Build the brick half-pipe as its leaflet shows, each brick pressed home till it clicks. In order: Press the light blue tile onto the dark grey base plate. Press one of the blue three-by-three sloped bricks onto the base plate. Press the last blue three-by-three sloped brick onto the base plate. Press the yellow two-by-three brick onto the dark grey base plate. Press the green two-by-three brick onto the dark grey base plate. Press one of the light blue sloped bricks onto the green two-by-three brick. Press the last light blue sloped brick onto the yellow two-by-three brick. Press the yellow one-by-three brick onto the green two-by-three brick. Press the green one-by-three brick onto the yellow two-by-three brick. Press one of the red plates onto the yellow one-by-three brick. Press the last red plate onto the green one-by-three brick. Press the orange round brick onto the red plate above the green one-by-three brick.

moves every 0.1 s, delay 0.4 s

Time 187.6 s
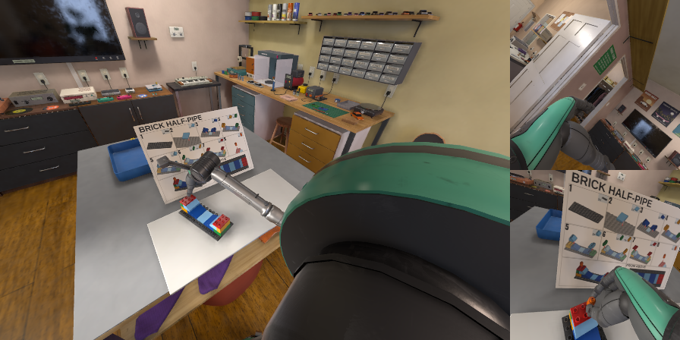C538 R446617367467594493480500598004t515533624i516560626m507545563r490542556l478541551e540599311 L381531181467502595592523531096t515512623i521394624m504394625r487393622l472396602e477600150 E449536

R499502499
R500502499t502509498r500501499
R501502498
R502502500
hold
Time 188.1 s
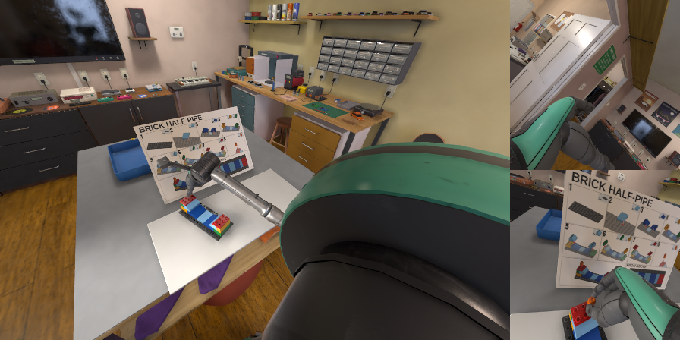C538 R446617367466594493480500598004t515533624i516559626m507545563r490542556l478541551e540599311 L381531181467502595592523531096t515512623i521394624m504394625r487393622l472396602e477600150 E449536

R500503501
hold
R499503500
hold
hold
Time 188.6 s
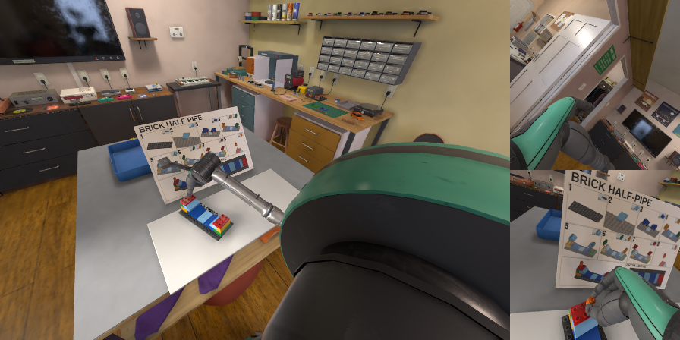C538 R447617367466594493480500598004t517533624i516559626m507545563r490543556l478541551e541599310 L381531181467502595592523531096t515512623i521394624m504394625r487393622l472396602e477600150 E449536

Rt500511497i501490497
Rt500517494i502485494r500500501
R500505500t501518493i503483493
R500507500t501519493i503482493r500501500
R500508500
R500510500i503483494
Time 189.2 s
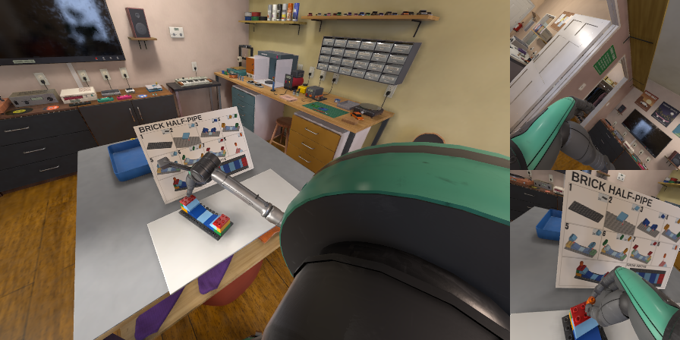C538 R446617367466594493480500598003t517534624i516559625m507545563r490543556l478541551e540599310 L381531181467502595592523531096t515512623i521394624m504394625r487393622l472396602e477600151 E449536

R501510500
R501511500
R500510500
hold
hold
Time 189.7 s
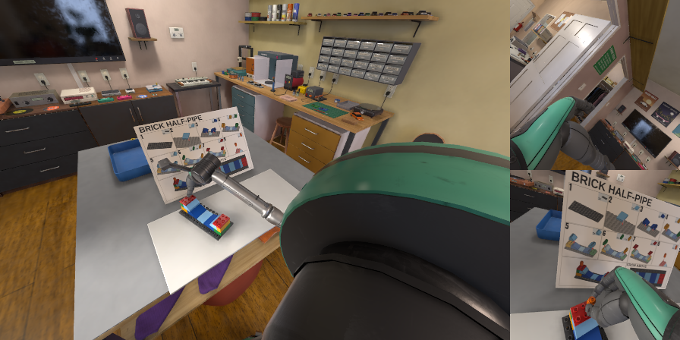C537 R446618368466594494480499598003t517534624i516558625m507545563r490544556l478542551e540599311 L381531181467502595592523531096t515512623i521394624m504394625r487393622l472396602e476600151 E449536

hold
R500503500t500514495i502487495
R499502500t500505499i501495499
R499501501t500499500i500501500
R500500500t500499500
R500496500t500498500i499502500
R500491500t500498500i499502500
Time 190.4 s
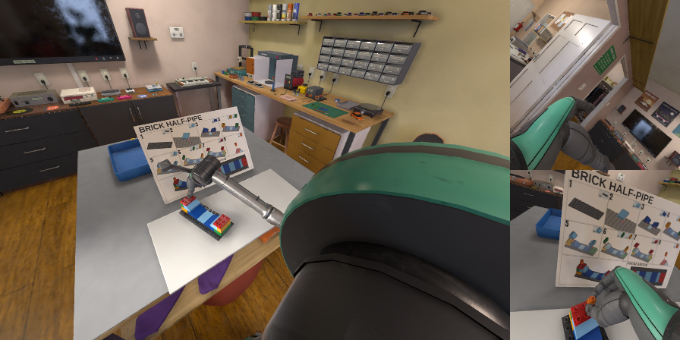C538 R446619367466594493480500598003t517534624i516559625m507545563r490544556l478542551e541600310 L381531181467502595592523531096t515512623i521394624m504394625r487393622l472396602e477600151 E449536

R500485500t500495500i500506500m500500502r500499501l500499501e499496507
R500481500t500494500i500506500m500500504r500500503l500499504
R500482500t499496500m500499504r500499504l500499503
R500484500t499499500m500497505r500496504l501499506
R501480500t499495500i499506500m500498505r500498505
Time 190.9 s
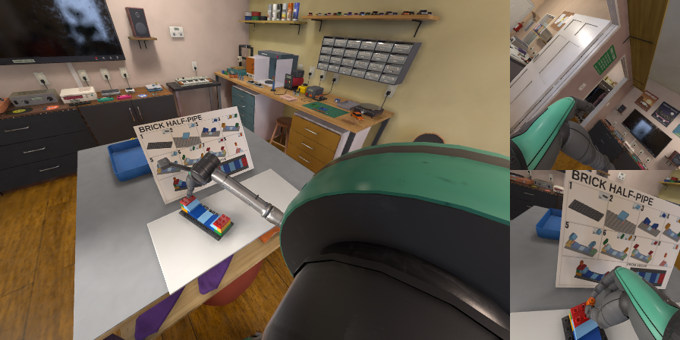C538 R447617367467594493480500598007t516531624i516561626m507545563r490544556l478542551e540599310 L381531181467502595592523531096t515512623i521394624m504394625r487393622l472396602e477600150 E449536

R503474499t499490500i499511500m500500503r500500503l501499504
R510471495t500485500i500515500m500500502r500501503
R516470491t500487500i500512500m500501503r500500502
R518476489t500492500
R517482490r500499501
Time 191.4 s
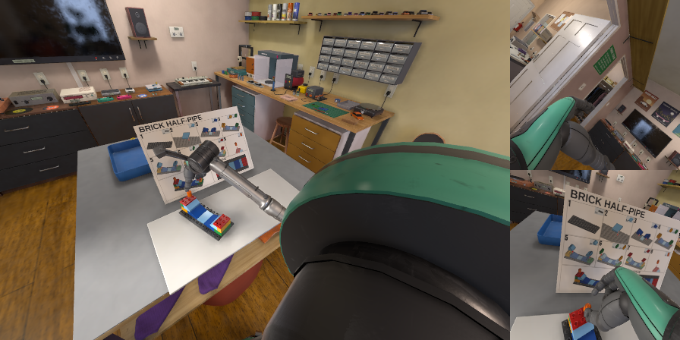C538 R447607367466594493480500598015t515525624i515568626m507542570r490540562l479540557e539597314 L381531181467502595592523531096t515512623i521394624m504394625r487393622l472396602e477600150 E449536

R514487492
R510491494r500500501
R505495497
R502499499
hold
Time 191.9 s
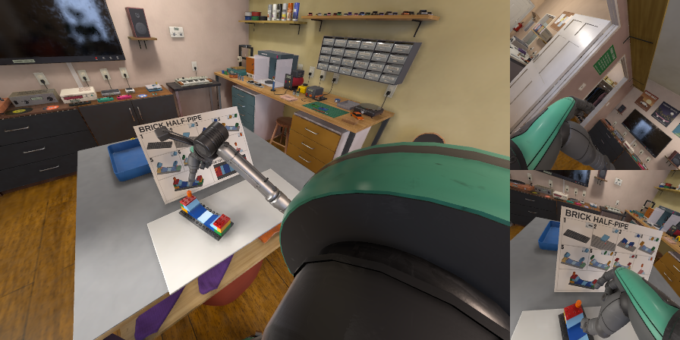C538 R454593363466594493480500598039t515509625i515584626m507543574r490540565l479539559e541596315 L381531181467502595592523531096t515512623i521394624m504394625r487393622l472396602e477600150 E449536

hold
hold
hold
hold
hold
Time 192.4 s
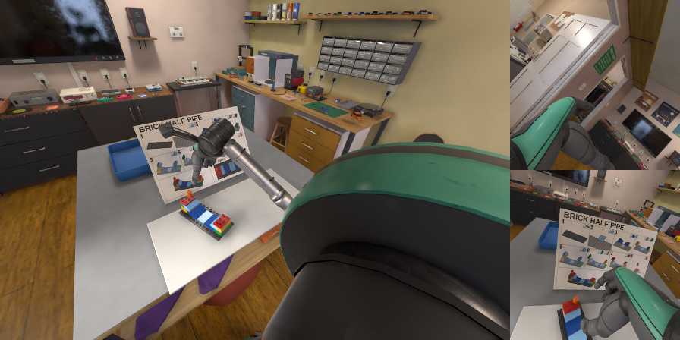C538 R457591361467594493480500598040t515509624i515584626m507543574r490540566l479539559e543596315 L381531181467502595592523531096t515512623i521394624m504394625r487393622l472396602e477600150 E449536

hold
hold
hold
hold
hold
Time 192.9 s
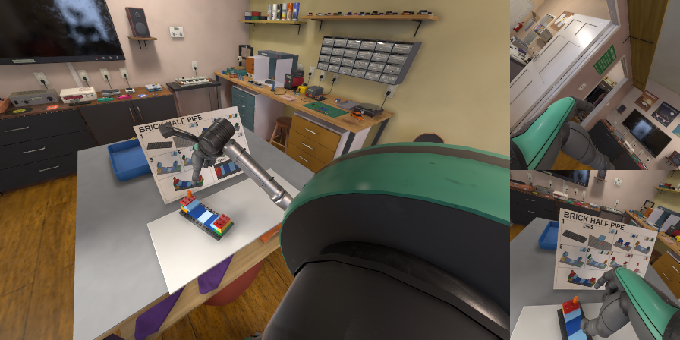C538 R457591361467594493480500598040t515509625i515584626m507543574r490540566l479539559e543596315 L381531181467502595592523531096t515512623i521394624m504394625r487393622l472396602e477600150 E449536

done
